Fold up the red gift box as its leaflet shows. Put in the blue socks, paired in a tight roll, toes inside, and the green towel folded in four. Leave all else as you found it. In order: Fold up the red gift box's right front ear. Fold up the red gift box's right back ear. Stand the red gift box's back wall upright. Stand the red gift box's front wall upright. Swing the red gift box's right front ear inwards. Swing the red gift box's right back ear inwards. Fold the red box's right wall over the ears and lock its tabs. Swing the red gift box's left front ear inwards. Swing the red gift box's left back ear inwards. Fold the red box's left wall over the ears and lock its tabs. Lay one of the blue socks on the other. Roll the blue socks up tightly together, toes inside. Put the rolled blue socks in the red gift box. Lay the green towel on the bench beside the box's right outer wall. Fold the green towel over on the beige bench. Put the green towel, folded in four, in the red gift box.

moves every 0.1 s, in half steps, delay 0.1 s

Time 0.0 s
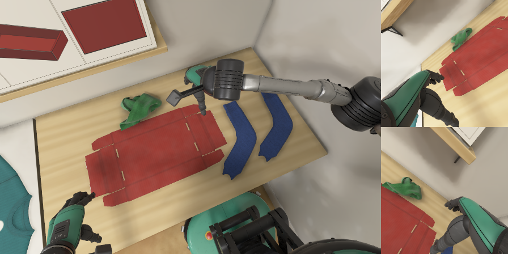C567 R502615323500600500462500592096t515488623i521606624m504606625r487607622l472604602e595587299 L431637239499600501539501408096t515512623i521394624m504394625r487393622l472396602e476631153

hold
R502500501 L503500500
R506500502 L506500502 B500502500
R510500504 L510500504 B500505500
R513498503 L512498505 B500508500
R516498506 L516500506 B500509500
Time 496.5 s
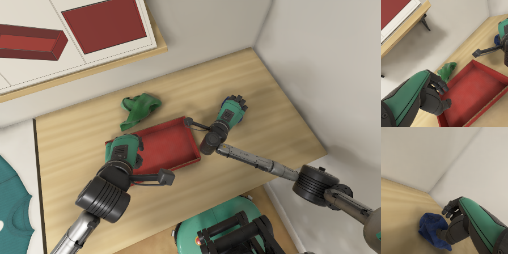C567 R537652335532580550543440567044t515519625i521578626m504577626r487575622l472576611e590637261 L461624280498600508519508402018t515470624i521437625m504437625r487436622l472434609e423587179

R503474503476504516500l501505499
R503478505474504517500r500504500
R503484505474504517500
R506486508474506517500
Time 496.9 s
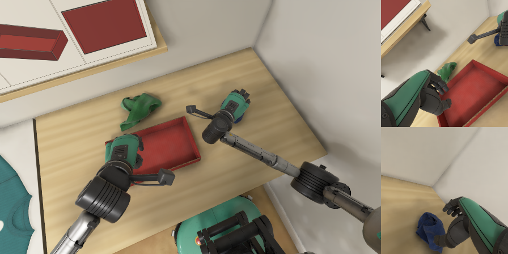C567 R537648335523591535551458575064t515508625i521586626m504587626r487587621l472589609e588636263 L461624280498600508519508402018t515470624i521437625m504437625r487436622l472434609e423587179

R509488514474506517500
R514490520476506519500
R516492524477504517500
R514494523480504514500
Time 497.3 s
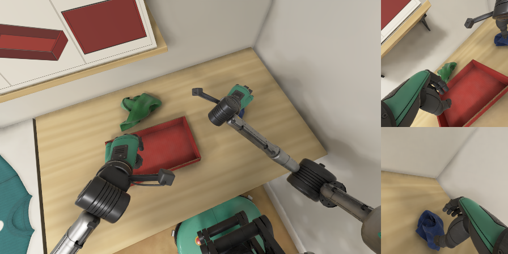C567 R538646337512598517557479579064t515507625i521586626m504587626r487587622l472589609e585634264 L461624280498600508519509402018t515470624i521437625m504437625r487436622l472434609e423587179

R511496518485504511500
R508500509492502506500
hold
hold
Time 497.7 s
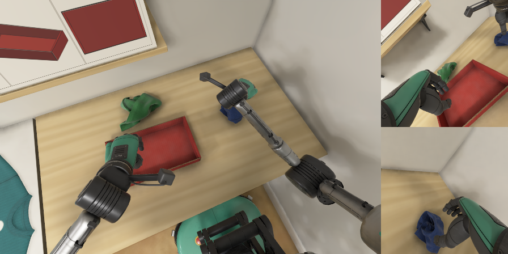C567 R540645340504600506560493579064t515507625i521586626m504587626r487587622l472589609e584632267 L461624280498600508519508402018t515470624i521437625m504437625r487436622l472434609e423587179

R500498500500500500500
hold
R501502498499496502500
R501508496497492503500
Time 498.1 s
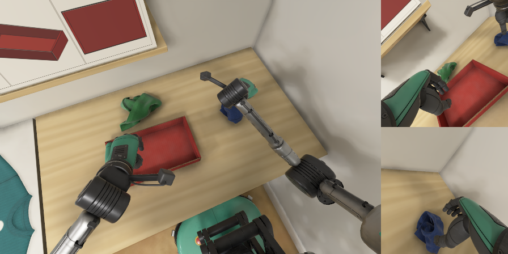C567 R540645340504600506560493580064t515507625i521586626m504587626r487587622l472589609e584632267 L461624280498600508519508402018t515470624i521437625m504437625r487436622l472434609e423587179

R504514493495488503500
R504518490493482505500
R502520491493480505500
R501520493493482505500
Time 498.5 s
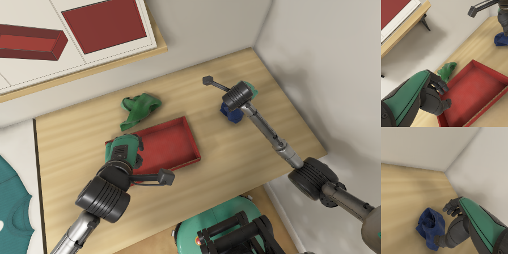C567 R541648339501600502552498586064t515507625i521586626m504587626r487587622l472589609e587634265 L461624280498600508519508402018t515470624i521437625m504437625r487436622l472434609e423587179

R502522494495486503500
R501524496495486503500
R501524498496488502500e520502499
R501522498496492502500e523500504
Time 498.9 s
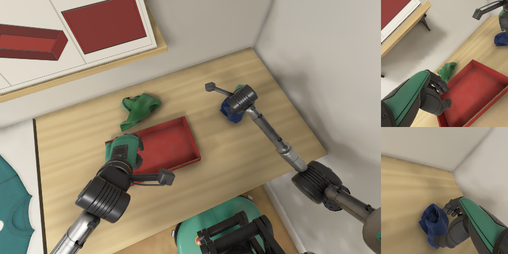C567 R541653338499600498542502591064t515507625i521586626m504587626r487587622l472589609e590636263 L461624280498600508519508402018t515470624i521437625m504437625r487436622l472434609e423587179

R501522498e522498506
R500524500499498502500e516500503
R502524501e513500501
R500524500
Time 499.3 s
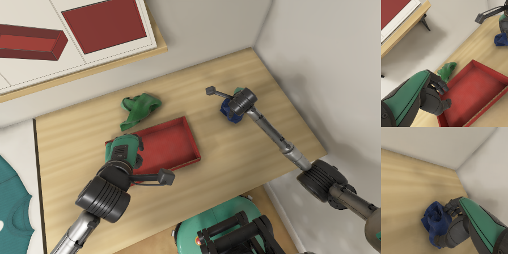C567 R541657338499600497539504592064t515507625i521586626m504587626r487587622l472589609e594636264 L461624280498600508519508402018t515470624i521437625m504437625r487436622l472434609e423587179

R501518498
R501514498
R500508500
hold
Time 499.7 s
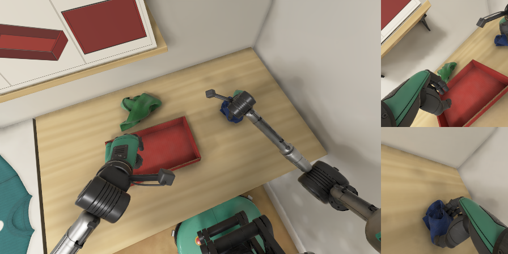C567 R541661337499600497539504592064t515507625i521586626m504587626r487587622l472589609e595636263 L461624280498600508519509402018t515470624i521437625m504437625r487436622l472434609e423587179

hold
R502500501i500499500m500499500r500499500l501501500
R503500505t500506500i500494500m500493500r500493500l501495500
R503500508499500502500t500511500i500488500m500488500r500488500l500490500
R503500508i500488500m500488500r500488500
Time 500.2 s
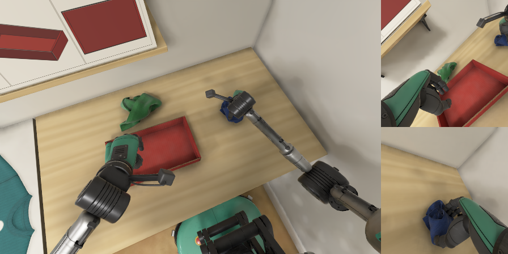C567 R541661338499600497539504592061t515508625i521584625m504585626r487585622l473587610e595636263 L461624280498600508519509402018t515470624i521437625m504437625r487436622l472434609e423587179

R503502505497500500500t500510500i500490500m500494500r500494500
R503502505t500503500m500494500r500495500l500494499
R503500505t500504500l500496500
R505500507499500502500t500501500m500499500r500495500l500495500
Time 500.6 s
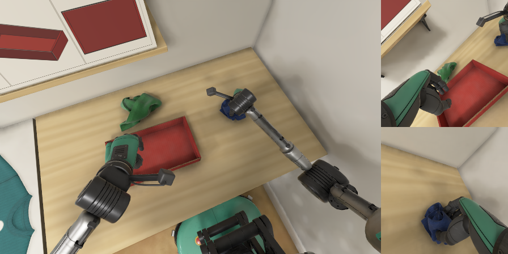C567 R542661339498600495539505592039t515519625i521572626m504573626r487574622l472577609e595636264 L461624280498600508519508402018t515470624i521437625m504437625r487436622l472434609e423587179

R505500507t501507498i500495499m500499499r500493500l500493500
R503500508499500502500t501511498i500493499m500497499l500492500
R502500507t501513497i500493498r500496500
R502500507497500500500i500495499m500497500r500498500
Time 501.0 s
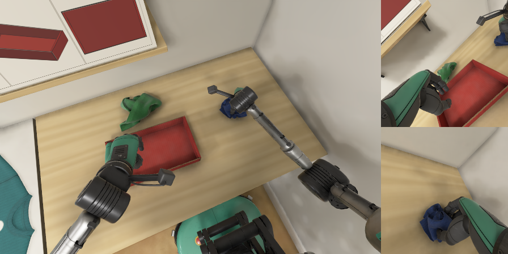C567 R542661341498600495539506592029t515524624i521568625m504570625r487566622l472569609e595635264 L461624280498600508519509402018t515470624i521437625m504437625r487436622l472434609e423587179

R502500504t500504500r500497500l500498500
Rt500499500i500499500
Rt500498501r500497500l500498500
Ri500500501l500498500
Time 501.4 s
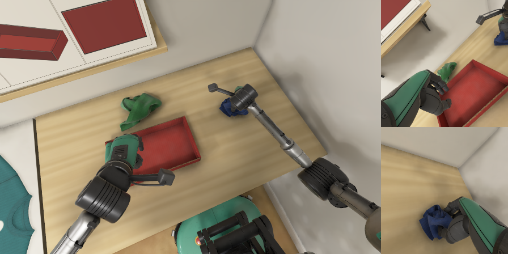C567 R543661342497600493539507592021t515529623i521564624m504567625r487563622l472565609e594635265 L461624280498600508519509402018t515470624i521437625m504437625r487436622l472434609e423587179

Rt500498501
hold
R500500500495502503500t500497500i500502500m500502500r500502500l500502500
R498498499486504507500t500492501i500509501m500508501r500510500l500510501
R498496499481506510500t500487501i500516501m500513501r500517500l500515500e491488516
R498496499478508510500t500487500i500515500m500513500r500513500l501515499e497482524
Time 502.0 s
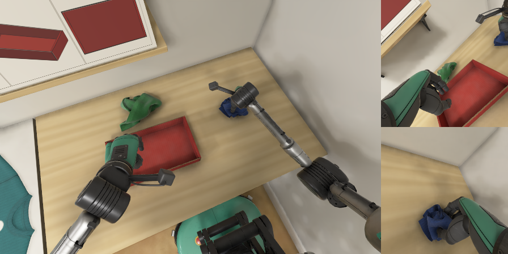C567 R543661341495599489540512591029t515524624i521567625m504569625r487565622l472567610e593635266 L461624280498600508519509402018t515470624i521437625m504437625r487436622l472434609e423587179

R499494502481510510500i500513499m500510500r500512500l501512499
R497494500482512508500i500508499m500507500
R495496496486514507500i500506499e488488511
R495496496489516506500l500501500
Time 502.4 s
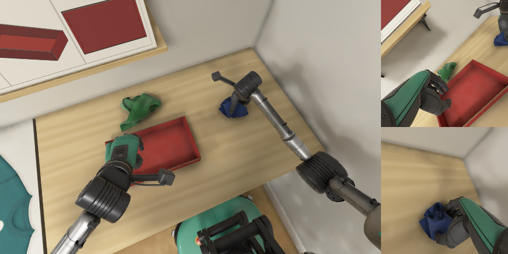C567 R542660341488596476545527585056t515512624i521584625m504583625r487582622l473584609e592632269 L461624280498600508519508402018t515470624i521437625m504437625r487436622l472434609e423587179

R497496497493516505500i500501500e498490511
R494496498495514503500i500499500
R496496499496514502500m500499500e501492511
R494498498499514502500i500497500
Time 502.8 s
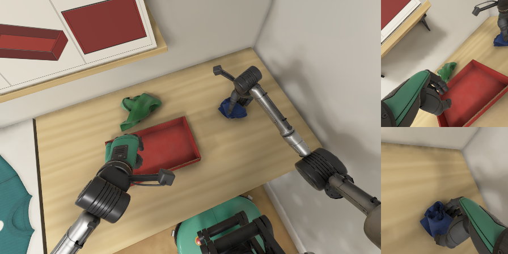C567 R541659340482594472553533578059t515511624i521586625m504585625r487583622l473585609e591630271 L461624280498600508519508402018t515470624i521437625m504437625r487436622l472434609e423587179

R497498500501512498500i500497501m501498500e505494507
R496498499503508497500
R500498500503506497500e508494507
Ri500499500m500499500
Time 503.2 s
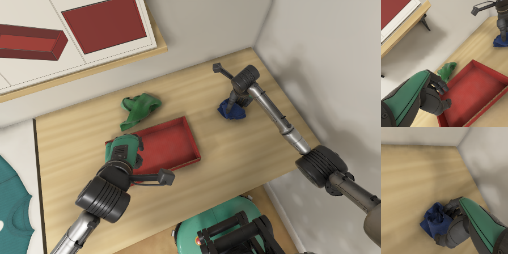C567 R540659340480594474559533574057t515511624i521583625m505583625r487583622l473585609e591628273 L461624280498600508519508402018t515470624i521437625m504437625r487436622l472434609e423587179

Rm499499500
R500500500
Rt500499500i500501500m499500500l500501500
Rt500494500i500506500m500506500r500506500l500503500
R498500499503502500500t500491500i500509500m500509500r500510500l500506499
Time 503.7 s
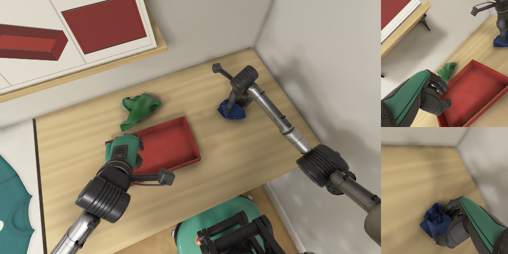C567 R540659340480595475560532573057t515511624i521583625m504583625r487583622l473586609e591628273 L461624280498600508519508402018t515470624i521437625m504437625r487436622l472434609e423587179

R497500497505504497500
R495500496507506495500i500504500
R494500495505506494500l500502500
R492500493507504492500
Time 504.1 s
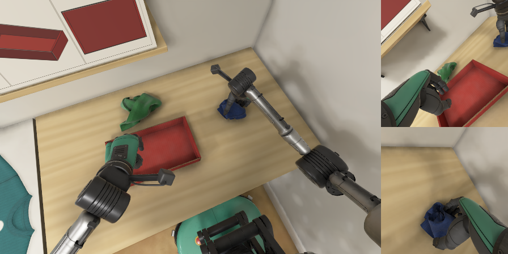C567 R539659340481596479563529572074t515502624i521591626m504591625r487592622l473591608e591628273 L461624280498600508519508402018t515470624i521437625m504437625r487436622l472434609e423587179

R491500492509504492500l500502499
R491502492511504491500
R492504493512504489500
R494504495512502489500
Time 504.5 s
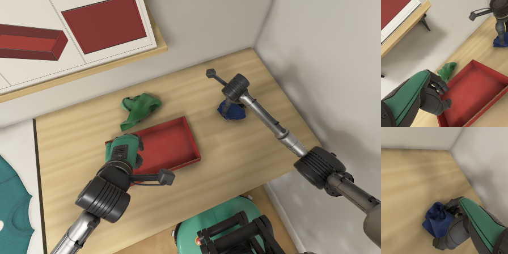C567 R538660338486598485567520572074t515502624i521592626m504591625r487593622l473590609e590629272 L461624280498600508519508402018t515470624i521437625m504437625r487436622l472434609e423587179

R495504496512500489500
R497504497512500489500
R498504499508500491500
hold
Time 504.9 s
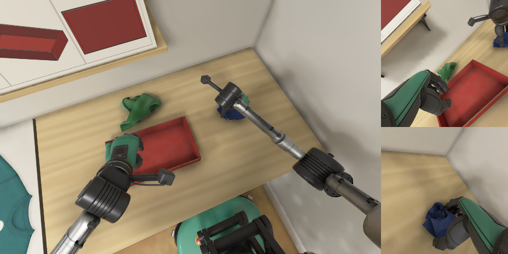C567 R537661338494600494568509573074t515502624i521592626m504591625r487593622l473590609e589630271 L461624280498600508519508402018t515470624i521437625m504437625r487436622l472434609e423587179

hold
Rt500502500m500499500l499500500
R501500498503500497500t500508500i500495500m500494500r500495500l499495500
R501502498507500495500t500513500i500489500m500488500r500489500l499489500
R500502500507500495500t500513500i500489500m500488500r500489500
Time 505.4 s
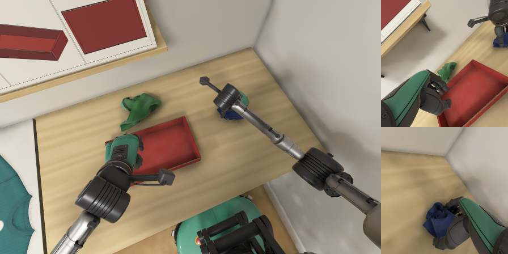C567 R537661338495600495568507573071t515504624i521591626m504590625r487592622l473588610e589630271 L461624280498600508519508402018t515470624i521437625m504437625r487436622l472434609e423587179

R503502503t500511500i500489500m500488500r500489500l500497500
R505500504t500501500i500499500m500499500l500499500
R506500505t500505500i500497500m500499500r500494499l500497500
R506500505t501510499i500495499m500498499r500495499l500495500
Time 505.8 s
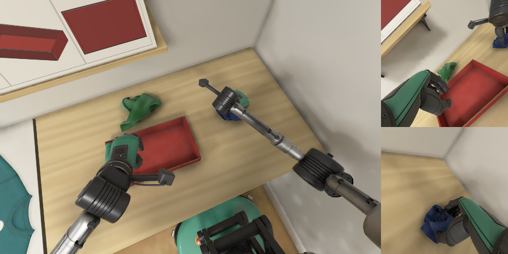C567 R538661339498600498569503573045t515518624i521578626m504577625r487578622l472580609e589630271 L461624280498600508519508402018t515470624i521437625m504437625r487436622l472434609e423587179

R506500505t501512498i500493499m500496499r500496500
R506500505t501510498i500494499m500495499r500496500l500496500
R505500504499500502500t500507499i500495500m500495500r500496500l500496500
R503500505r500496500l500496500
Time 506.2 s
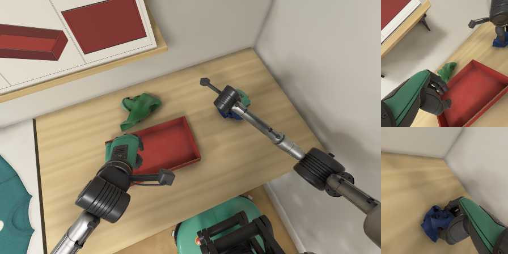C567 R539662340498600498569503573031t516528623i521572625m504574624r487572622l472574609e590630271 L461624280498600508519508402018t515470624i521437625m504437625r487436622l472434609e423587179

R505500504t500501500r500496500l500497500
R505498504t500499501m500498500r500496500l500496500
R505498504499500502500t500498501
R505500504t500498501r500498500
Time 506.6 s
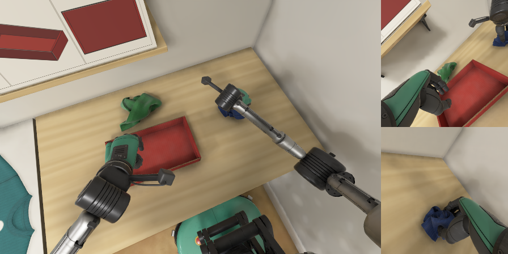C567 R539661341497600497569504573025t516530623i521569625m504570625r487567621l472570609e590630272 L461624280498600508519508402018t515470624i521437625m504437625r487436622l472434609e423587179

R505500504m500499500r500498500l500498500
Rt500499500
hold
Rt499499500
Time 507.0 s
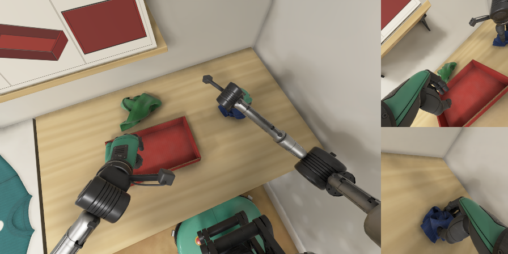C567 R540661341496600497569505573027t516526624i521569625m504569625r487565621l472567609e590629272 L461624280498600508519508402018t515470624i521437625m504437625r487436622l472434609e423587179

hold
Rt500501500
R502500501496500502500t500506499i500497500m500498500
R505498504493500505500t501510498i500495499m500497500
R506498505492500509500r500499500
R508498507491500511500t500508498i500496499m500497499r500498500l500498500
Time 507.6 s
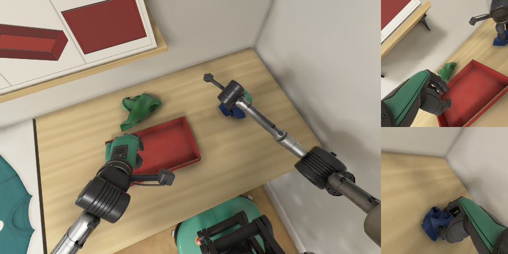C567 R541661342494600494568509573020t516532623i521566624m504567625r487565621l472567609e590629272 L461624280498600508519508402018t515470624i521437625m504437625r487436622l472434609e423587179

R508498507488500511500m500497500
R506498508489500509500t500505499i500497500r500498500
R505500507492500509500i500497500l500499500
R505500504493500508500t500505499i500496500m500498500r500498500l500498500
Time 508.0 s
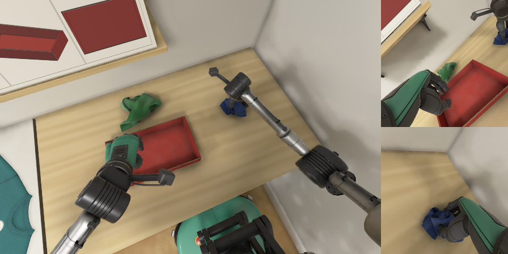C567 R541661343487598486567519572015t515534623i521565624m504564625r487562622l472565609e591628273 L461624280498600508519509402018t515470624i521437625m504437625r487436622l472434609e423587179

R506496502m500498499r500498500
R503494503t501506498i500496499m500497499r500498500l501498500
Rt500505499m500498500r500498500
Rt500503499i500498499l500499500
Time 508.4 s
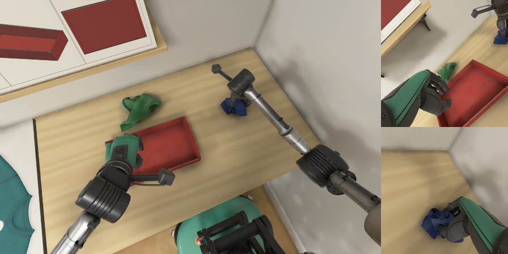C567 R542660344485598484567522571013t516535623i521563625m504563624r487561622l472562609e591628273 L461624280498600508519508402018t515470624i521437625m504437625r487436622l472434609e423587179

R498500499499500502500t500502500
Rt500501500i500499500l500499500
R501500498t500501500i500499500m501500500
Rt500501500r500499500
Rt499500500i500499500
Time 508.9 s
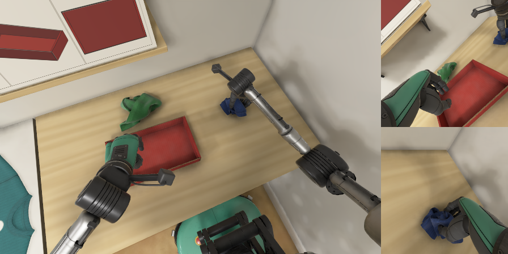C567 R542660343484597484567523571015t515533624i521564625m504563625r487560622l472561609e591628273 L461624280498600508519508402018t515470624i521437625m504437625r487436622l472434609e423587179

R500496500501500498500t500499500i500500501
R500490500504498495500m499500500
R498484499507498492500
R498478499511496491500r500499500l500499500
R498474499512494489500i500499499
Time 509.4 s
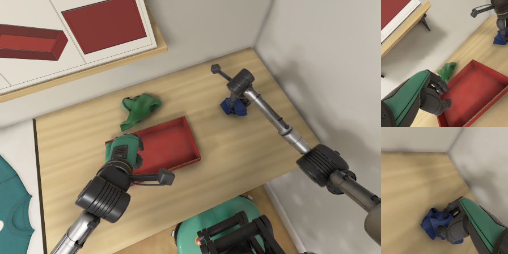C567 R542659343487598486567519572018t515531624i521565626m504563625r487559622l473561609e591628273 L461624280498600508519508402018t515470624i521437625m504437625r487436622l472434609e423587179

R498472499515494486500
R497474497517492486500
R495476496522490484500
R497478495523488483500e516496503
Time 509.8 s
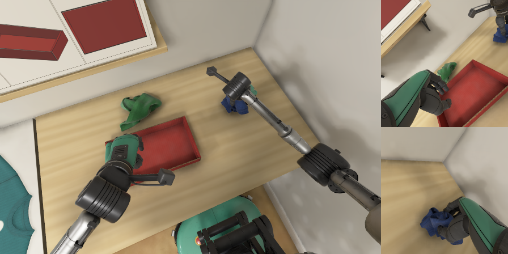C567 R542654343496600496565506576018t515531624i521564625m504563625r487558622l472560609e592627274 L461624280498600508519508402018t515470624i521437625m504437625r487436622l472434609e423587179

R495478493524488481500
R495478493524490481500
R495482493523490483500
R495484493522490484500
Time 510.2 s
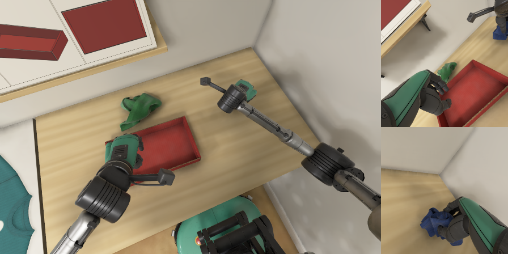C567 R542649343508599513558485580018t515531624i521564625m504563625r487558622l472560609e595627274 L461624280498600508519509402018t515470624i521437625m504437625r487436622l472434609e423587179

R497488495516492488500
R497492497511494491500
R498496499
hold
